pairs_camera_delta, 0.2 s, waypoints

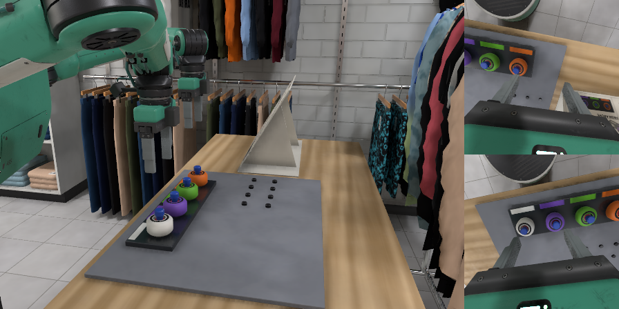R -154 11 805, 0 95 31, 21 -30 93, 80. L -108 -96 1071, 0 95 30, 20 -29 93, 80. Base. Camera 421, 1 -95 -30

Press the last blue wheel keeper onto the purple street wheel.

R: position x=-16 y=-8 z=-26 rotation rx=-0.2 ry=-0.1 rz=+0.2 | L: position x=+0 y=+0 z=+0 | base forward=+0 left=+0 turn_left=+0.0
